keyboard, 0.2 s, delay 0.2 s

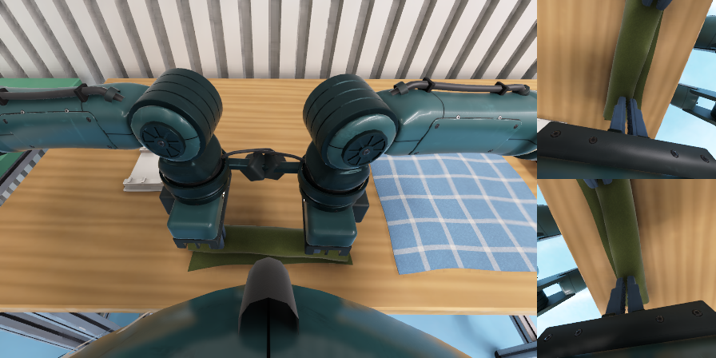R 64 340 181, 0 100 1, 4 -1 100, 6. L -75 339 187, 0 100 0, -3 0 -100, 6. Base. Head 0 49. Camera 374, 0 75 66, 100 0 0

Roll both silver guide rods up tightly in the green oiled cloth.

R> d2 f2 w24 z2 L> d1 f2 w24 z2
